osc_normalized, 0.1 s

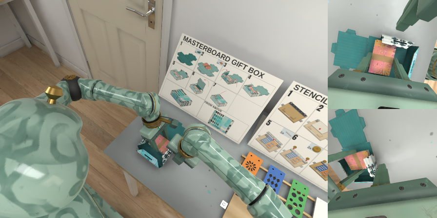R 451 -94 46, 1 20 -98, -2 -98 -20, 0. L 474 -6 23, -1 -34 -94, -100 0 1, 57. Base. Camera 176 -185 748, 49 30 -82, 59 -81 6

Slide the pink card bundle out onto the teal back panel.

[0.000, 0.000, 0.000, 0.000, 0.000, 0.000, 1.00, 0.098, -0.001, 0.002, 0.000, 0.000, 0.000, 0.19, 0.000, 0.000, 0.000]
